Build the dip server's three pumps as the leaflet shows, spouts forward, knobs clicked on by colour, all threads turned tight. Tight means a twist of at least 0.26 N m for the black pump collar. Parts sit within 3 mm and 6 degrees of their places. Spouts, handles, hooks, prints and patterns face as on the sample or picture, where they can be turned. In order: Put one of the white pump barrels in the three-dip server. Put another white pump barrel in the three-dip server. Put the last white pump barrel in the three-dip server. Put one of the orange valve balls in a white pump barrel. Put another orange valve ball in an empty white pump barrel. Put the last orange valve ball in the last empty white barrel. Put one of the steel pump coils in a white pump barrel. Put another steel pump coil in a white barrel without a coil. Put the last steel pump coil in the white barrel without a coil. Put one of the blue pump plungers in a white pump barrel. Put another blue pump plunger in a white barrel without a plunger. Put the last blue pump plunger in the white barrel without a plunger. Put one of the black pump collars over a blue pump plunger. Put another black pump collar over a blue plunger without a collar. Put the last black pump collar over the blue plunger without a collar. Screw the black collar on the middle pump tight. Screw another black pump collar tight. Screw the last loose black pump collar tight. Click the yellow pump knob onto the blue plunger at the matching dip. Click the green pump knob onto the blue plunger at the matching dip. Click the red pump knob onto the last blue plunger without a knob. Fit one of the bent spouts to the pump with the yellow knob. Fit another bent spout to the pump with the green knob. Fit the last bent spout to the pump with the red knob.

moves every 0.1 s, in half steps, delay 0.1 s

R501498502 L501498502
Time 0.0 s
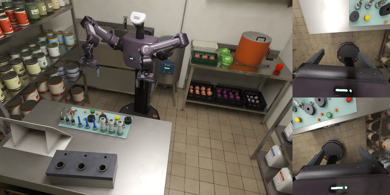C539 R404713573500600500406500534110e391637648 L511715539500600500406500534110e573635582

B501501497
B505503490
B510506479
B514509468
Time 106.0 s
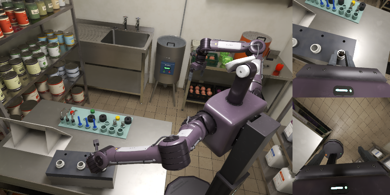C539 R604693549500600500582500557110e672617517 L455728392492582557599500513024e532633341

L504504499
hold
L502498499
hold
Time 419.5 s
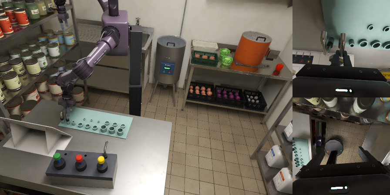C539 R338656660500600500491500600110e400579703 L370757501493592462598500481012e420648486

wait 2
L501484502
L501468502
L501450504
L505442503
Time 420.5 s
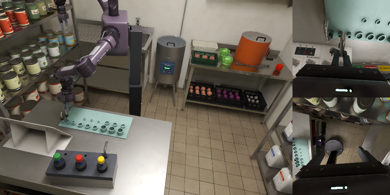C539 R338656660500600500491500600110e400579703 L373743498493592462598500482012e428642482

L559468416502494499500
L555472412502496499500
L548472410502496499500
L542472408500494500500
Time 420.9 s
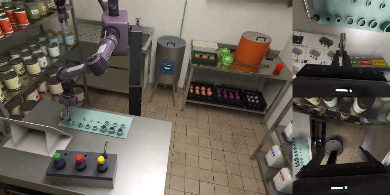C539 R338656659500600500491500600110e400579703 L385736480495593463599500485012e447634477

L536474404500494500500
L530476404502496499500
L524476401502496499500
L520476401500496500500e521498499
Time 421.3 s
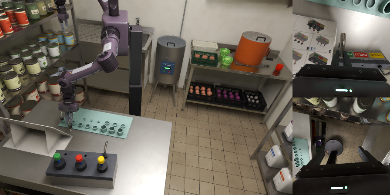C539 R338656660500600500491500600110e400579703 L393731459496593464599500489012e460628478

L515476398501496502500
L511476399501496502500
L511478399500496500500
L510480402500496500500
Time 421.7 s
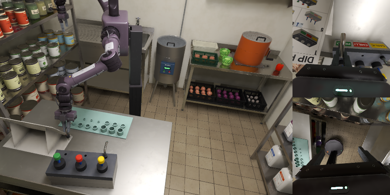C539 R338656659500600500491500600110e400579703 L397726436497594465600500492012e463627478

L508484415
L509492432500498500500
L507500458
L504504480
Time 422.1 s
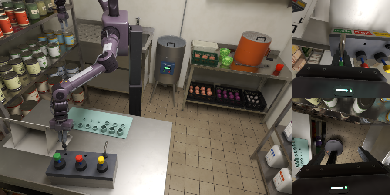C539 R338656659500600500491500600110e400579703 L398724416498594466600500494012e458629478

L502504493
hold
hold
hold
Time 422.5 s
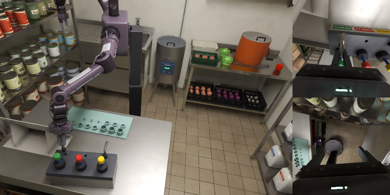C539 R338656660500600500491500600110e400579703 L399725413498594466600500495012e456630477

hold
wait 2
L501504504499498498500
L502510506
L503514503500498500500
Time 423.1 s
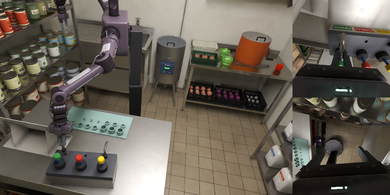C539 R338656659500600500491500600110e400579703 L399726413499594466600499495012e455630477

L503514503
L503516503
L503518503
L503520501
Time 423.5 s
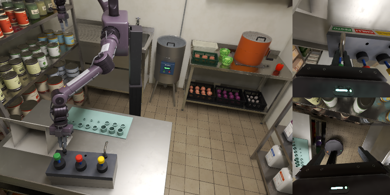C539 R338656659500600500491500600110e400579703 L399730413499594466600500496012e453631477

L503524501
L501522502
L501518502
L503518503
